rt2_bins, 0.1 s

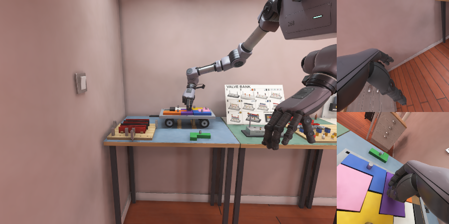R 360 -569 105, 6 -1 -100, 45 89 2, 9, tips 15 33 124, 21 57 125, 5 58 125, -12 43 56, -28 40 51. L 340 301 222, -1 9 -100, -100 4 2, 96, tips 15 12 123, 26 -105 124, 5 -106 125, -16 -106 122, -40 -102 103. Base. Camera 715 712 415, -15 -96 -24, -99 16 0

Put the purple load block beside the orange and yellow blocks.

0 128 128 128 128 128 128 189 128 125 128 129 133 128 128 132 128 128 126 132 128 127 131 128 128 128 128 128 128 0 128 128 128 128 128 128 128 128 128 128 128 128 128 128 128 128 128 128
